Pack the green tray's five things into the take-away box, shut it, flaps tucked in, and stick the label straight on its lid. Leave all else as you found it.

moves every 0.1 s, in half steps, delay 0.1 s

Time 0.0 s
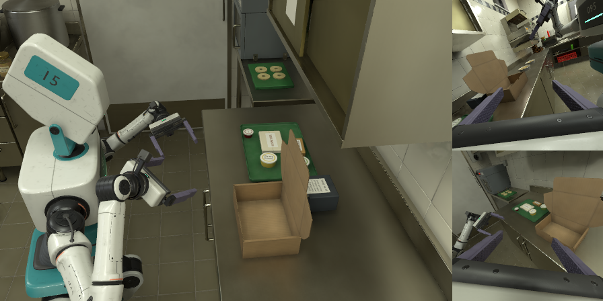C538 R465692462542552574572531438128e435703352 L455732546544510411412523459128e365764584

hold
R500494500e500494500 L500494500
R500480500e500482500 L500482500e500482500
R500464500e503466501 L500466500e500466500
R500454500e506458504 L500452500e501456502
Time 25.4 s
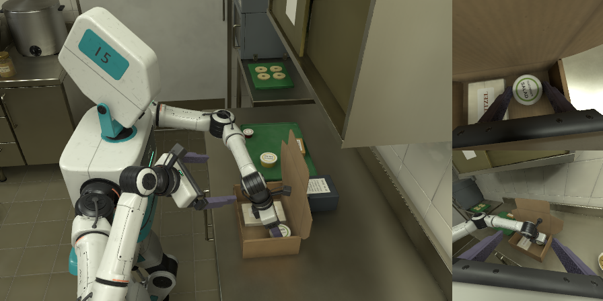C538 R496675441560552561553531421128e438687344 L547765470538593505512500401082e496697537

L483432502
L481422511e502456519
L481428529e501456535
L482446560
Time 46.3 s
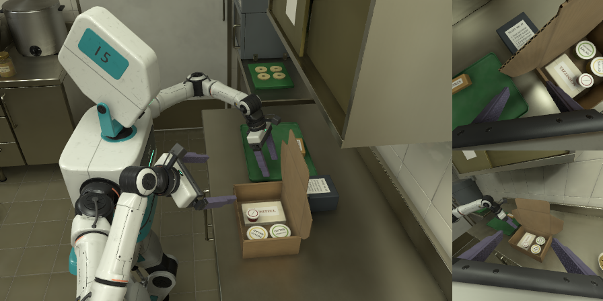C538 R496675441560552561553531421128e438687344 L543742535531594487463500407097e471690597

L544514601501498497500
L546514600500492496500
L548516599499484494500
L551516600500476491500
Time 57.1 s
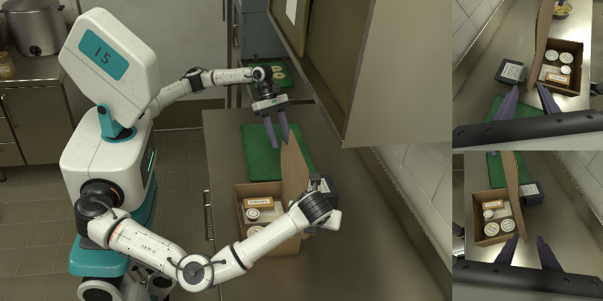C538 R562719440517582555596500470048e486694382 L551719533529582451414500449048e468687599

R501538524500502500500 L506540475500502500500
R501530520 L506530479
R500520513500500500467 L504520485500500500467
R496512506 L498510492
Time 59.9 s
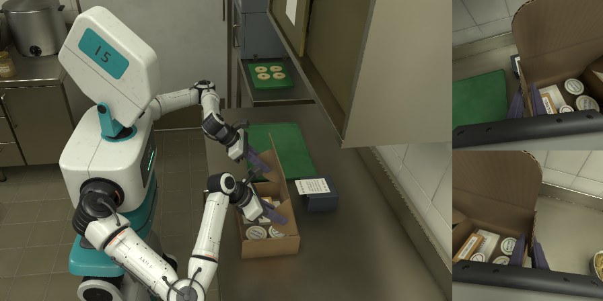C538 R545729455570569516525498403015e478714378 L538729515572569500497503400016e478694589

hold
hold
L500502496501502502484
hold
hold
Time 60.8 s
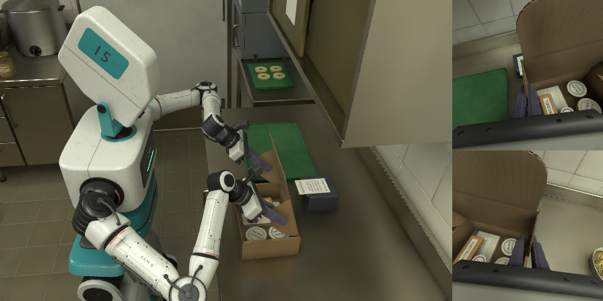C538 R545729455571569515522498403015e479714380 L538729515572569503501503400003e480695587

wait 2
R490494503500498500511
R479482499
R463462498
R452444497
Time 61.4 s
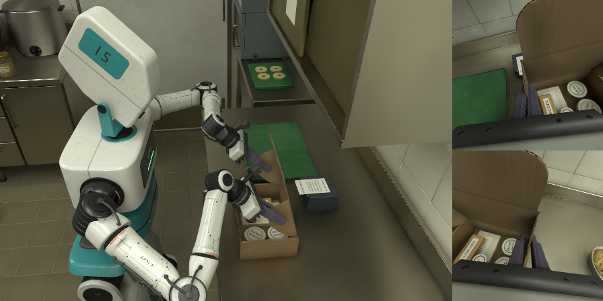C538 R543728454570570514522497403015e479714379 L538729515572569501500502400002e480695587

R451430504501496502500e518448496
R458424509498492505473e524418495
R470414526497488508500e527392500
R482406540496484511500e527386514
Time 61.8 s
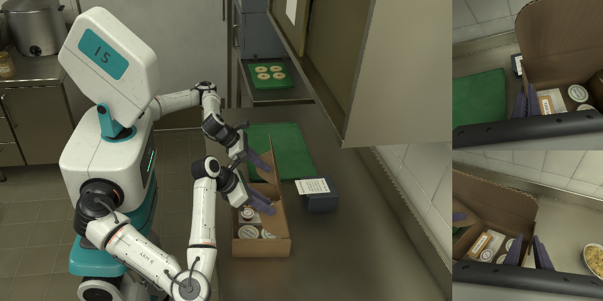C538 R533715455569571516525497403027e482703379 L538729514572570500499501400003e479695588

R490400549496480511500e521386525 Le505498493
R498408547496482511500e516402532
R510414553496484511500e516416552
R522422558496484511500e512420557
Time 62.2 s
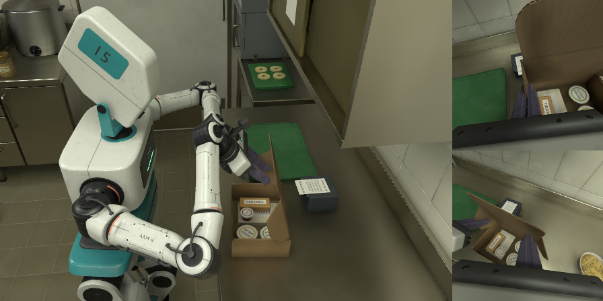C538 R531695464560577521537497407000e487680384 L538729514572570500499501400003e479695588

R533436564496482511500e510434562
R543454566497480512500e512454570
R550486567495478513500
R552512561494480512500
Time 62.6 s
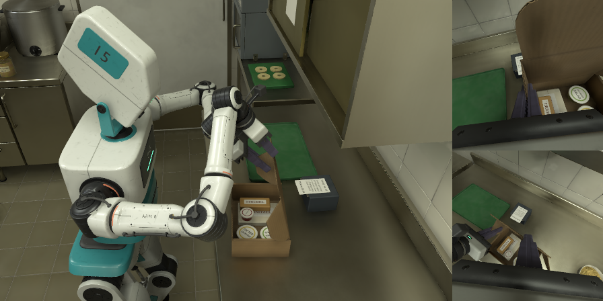C538 R537681478549583526549498413000e490665399 L538729514572570500499501400002e479695588

R541534547497484508500
R521542530498488505500
R495540509
R472530498
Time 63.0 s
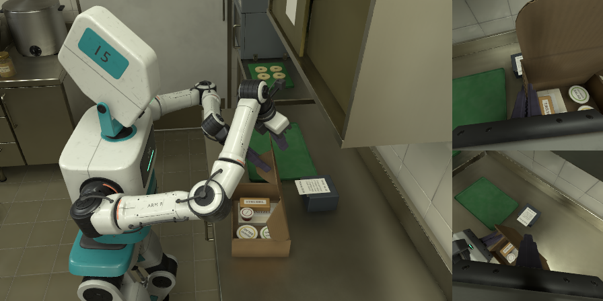C538 R545686489539588529560500420000e492666410 L538729514572570500498501400002e479694588

R459522493502500499500
R454518493
R454520493
R454526491
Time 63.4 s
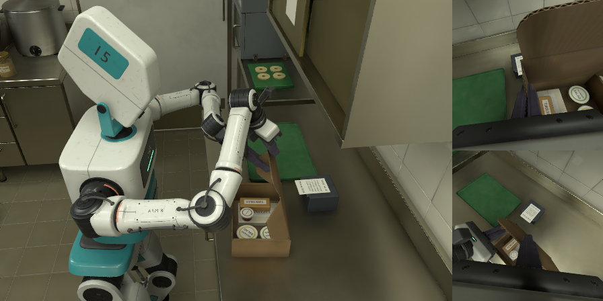C538 R537691488540587530561500420000e492669405 L538729514572569499498501400002e479695588

R456536492
R463542491
R472548493
R479552494
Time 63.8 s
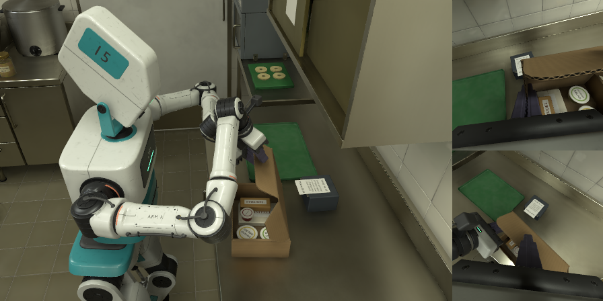C538 R529697487540586530560500420000e492674401 L538729514574568499498501400002e479695588

R489554496
R496550497
R501542497
R501536497
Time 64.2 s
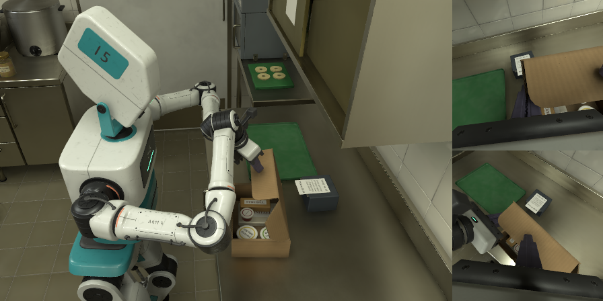C538 R527706487540586530561500420000e492679398 L538729514573568499498501400002e479695588

R504532498
hold
hold
hold
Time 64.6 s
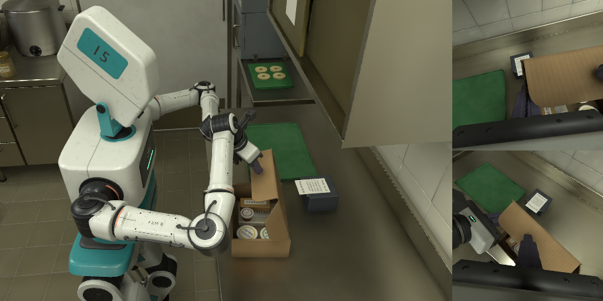C538 R527708487541586531561500421000e492680397 L538729514574567499497501400002e479695589

R502512495 L505500502503496507528
R498496487 L504498503
R495466476 L495490503
R493440463 L481480502
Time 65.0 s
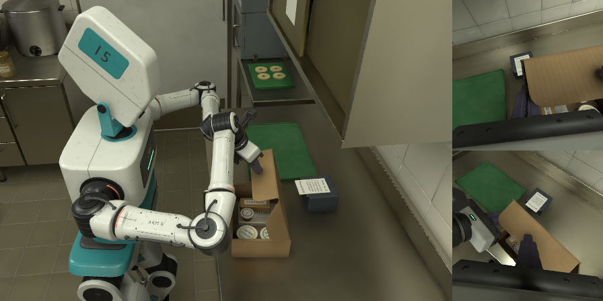C538 R526706485539587530561500421000e492679397 L538729514573569498496502400002e479695589

R494446445 L465460501
R496470428 L453448500
R500496409 L465438506501506502500
R505518395 L487436515501514502470
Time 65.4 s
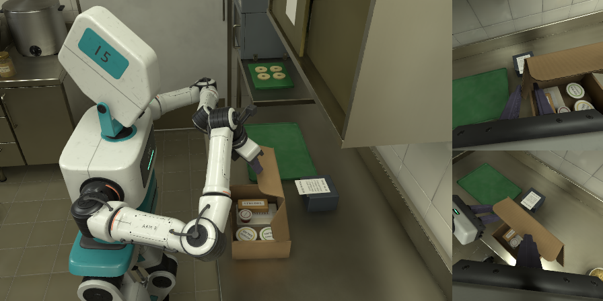C538 R525697473539587530561500421000e489675390 L530720514572570500497502400031e480691588

R515526397500498500500 L518434529501524502500
R526524403502494499500 L544434536500532504500
R544518412506488495500 L555444540500536504500
R562516421509484491500 L553458536499538503500
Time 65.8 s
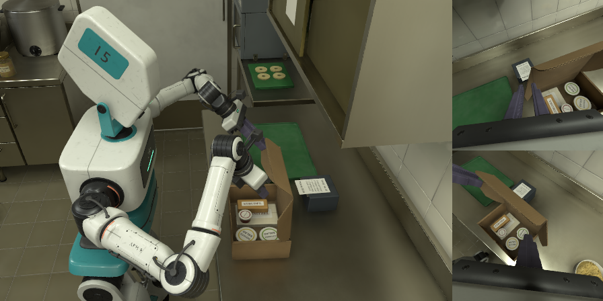C538 R529702451539586532563501423000e480682372 L535706521568572486478502402010e472686596

R572518432509480491500 L546484531500538500500
R568526447510478489500 L539508526500538500500
R553544477512478488500 L531526518501538502500e474510519
R536558500512478488500 L523530511501536502500e483510511
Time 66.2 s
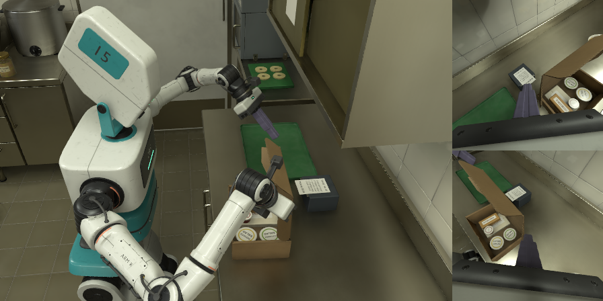C538 R544707437539580545574501433000e471690363 L545704527560573467451501413000e464687603

R520554513510482489500 L513536505501536502500
R509538514507490492500 L505540497501538502500
R503520510503494496500 L500540496501536502500
L499536494501534502500
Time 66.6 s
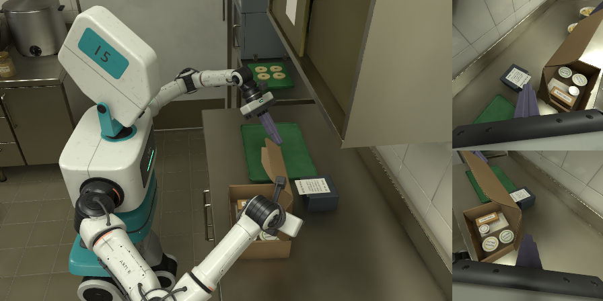C538 R547717440538574555582500442000e468698361 L547712528548574452429501430000e461690604

L500528496500526500500
L501516497500516500500
L499508498
L499502498500502500500
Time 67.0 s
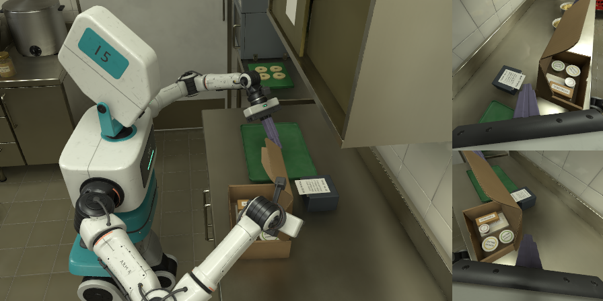C538 R547717440538574555582500443000e468699361 L547717527539574445418500442000e463693603

hold
hold
R499500503 L495500498501498502500
R498502505500496500500 L486500494501496502500
R494502510500494500500 L474500488500494500500
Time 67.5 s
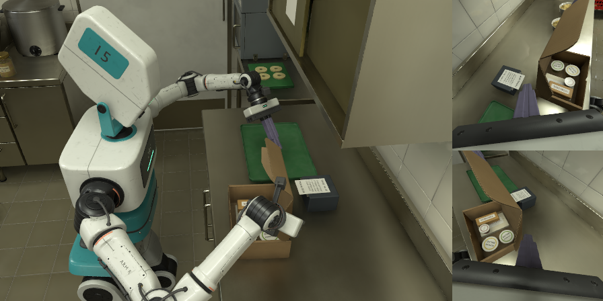C538 R547717440538574555582500443000e468699361 L547717527538574445418500442000e463693603

R488502512500492500500 L467502483500492500500
R477502513500494500500 L462504481500492500500
R471504514500496500500 L461506479
R466506517 L461506479
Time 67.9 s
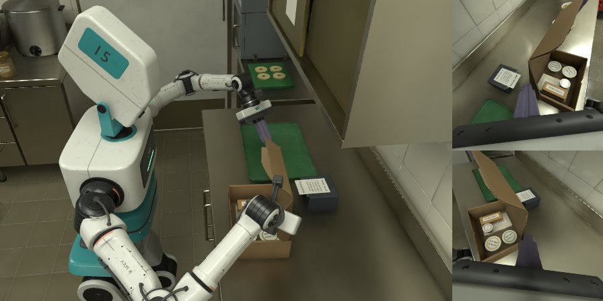C538 R545717443535574557585500447000e468699361 L540717523541574447421500438000e459693605

R463508520 L465508477
R461512521 L466512476
R461516521 L464514475
R462520518 L462520476
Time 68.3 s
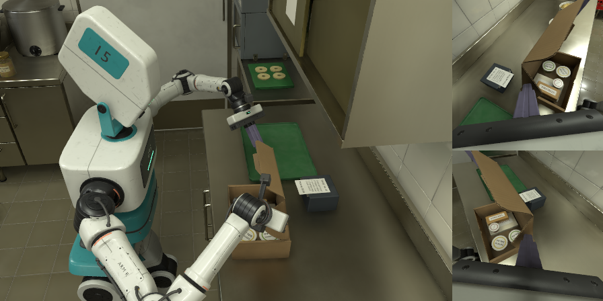C538 R537719446535574557585500447000e465700359 L532719519542574448422500438000e457693607

R460524515 L464524480
R460530508 L464530486
R462534505 L465534492
R467540500 L467538496
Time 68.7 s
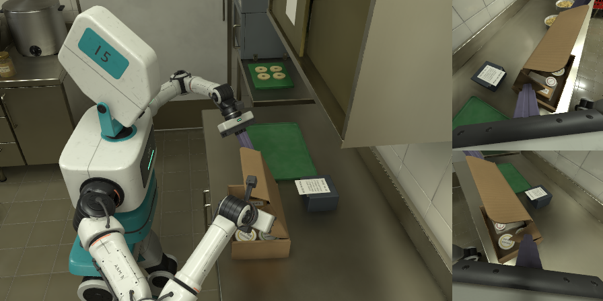C538 R529724449536574557585499447000e461702356 L525724515542574448422500438000e454694609

R470542499 L470540499
R474542497 L473540500
R476542496 L476540501
R480540496 L480538501
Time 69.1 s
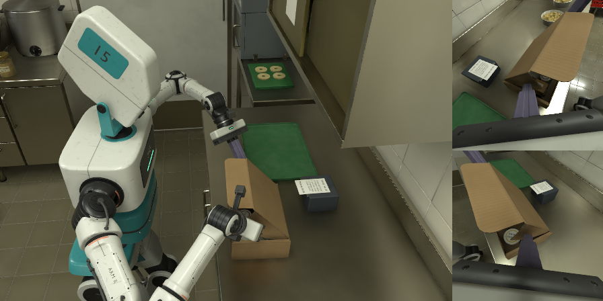C538 R522732449535574557585500448000e455704353 L518733514542574448422500438000e448695611

R484536499 L484536499
R488532499 L487532500
R491528500 L489528501
R493520499 L493520499
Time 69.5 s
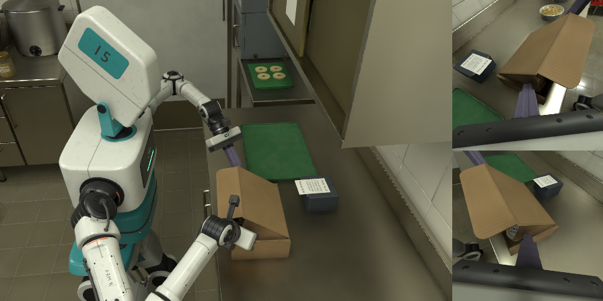C538 R519740448535574557585500448000e450705351 L514740515542574448422500438000e444696612

R497514499 L497512499
R497508499 L498506501
hold
hold
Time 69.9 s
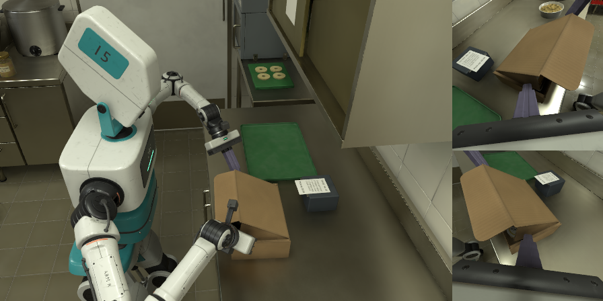C538 R518743448535574557585500448000e449706350 L513744515542574448422500438000e443696612

hold
R504494494 L500494504
R509486487 L500484513
R527476478496504502500 L502466523501496502500
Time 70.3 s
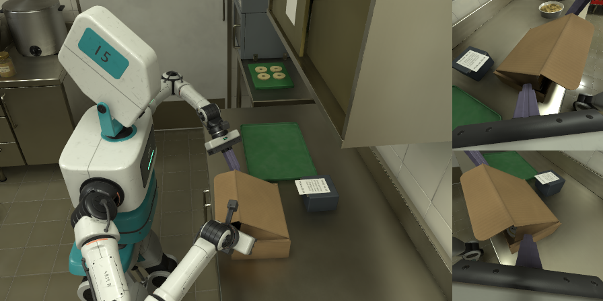C538 R518743447535574557585500448000e449706350 L513743515541574448422500438000e443696613

R547470473492510506500 L508448530502492504500
R574466478487518511500 L515430526504486505500
R590466488486522511500 L519414520505482506500
R593474508486520511500 L518410509506478508500e554476483
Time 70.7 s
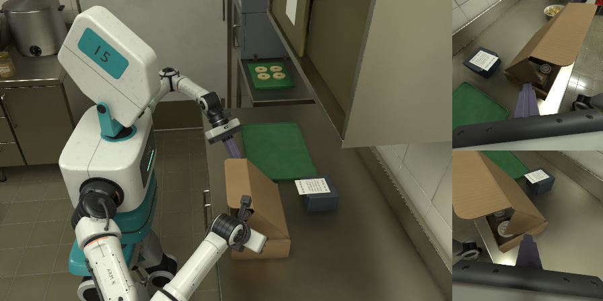C538 R528737442535579551581501442000e456704354 L515732520543576451425499433000e442692613

R585482530487518511500 L512412497506476508500e569472473
R574490557490514507500 L501420475507474510500
R565498580491510504500 L490432452507472510500
R561504590492508502500 L483452433508474507500
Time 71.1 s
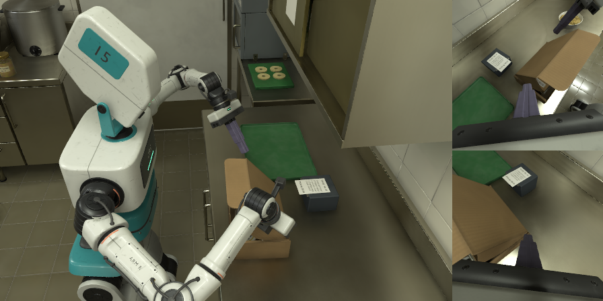C538 R546733448534586539573502432000e476702370 L517713520545581463439498421000e457687607

R558506592496508500500 L475472421506478508500
R546518591497508499500 L471492412503482507500
R531532587497506499500 L471504407504484505500
R514552580 L473510408504486505500
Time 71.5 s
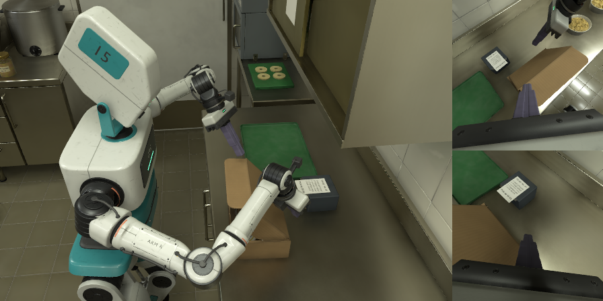C538 R558734468534588533569501428000e489699391 L512706503546585475453499412000e478678589

R502566568 L474510415503488505500
R496572546 L479508434500490504500e530472428
R496566529 L486504458501494502500e512470461
R497548512 L493502481e503480483
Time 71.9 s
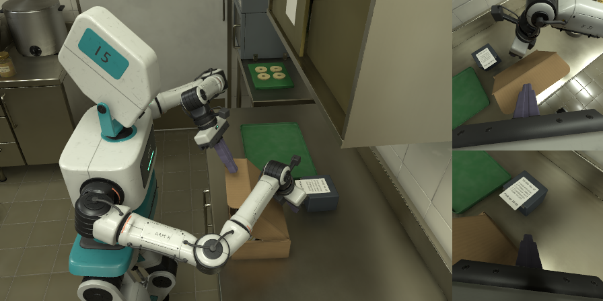C538 R559747482534588532568500427000e492704402 L507708485545587482462500408000e490671568

R498530505500500500500 L497500495
R500514500
hold
hold
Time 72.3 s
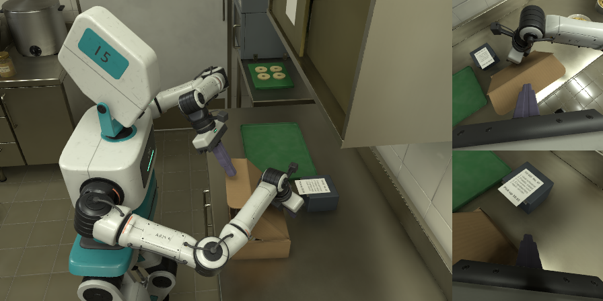C538 R559755484534588532568500427000e491707403 L506708483545588482463500407000e490669566

R500500500
hold
R498500501 L500506500
R494500501 L500514500
R490500498 L500530500
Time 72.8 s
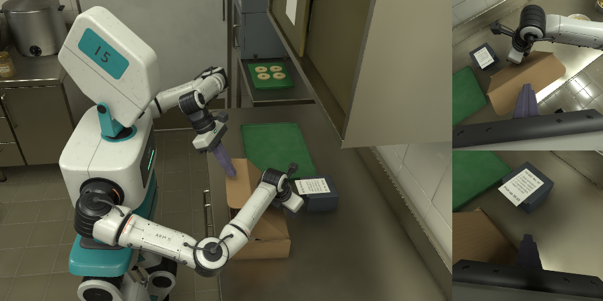C538 R559755484534588532568500427000e491707403 L506709483545588482463500407000e490669566

R487502500 L502544499500498500500
R483502502500498500500 L502554499
R484500499 L500562500
R488500499 L497562499
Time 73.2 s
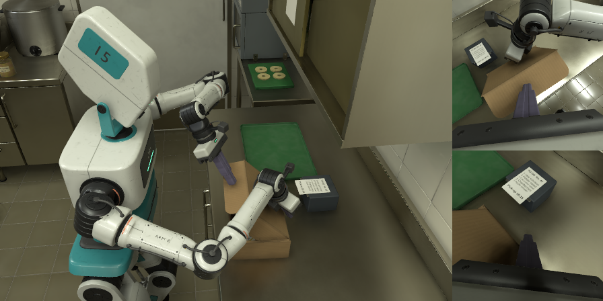C538 R556755484534588532569500427000e490708402 L506719483545588482463500407000e491674567

R491504500 L496560500
L498552501
L503546501500500500500
R494504501 L504538500
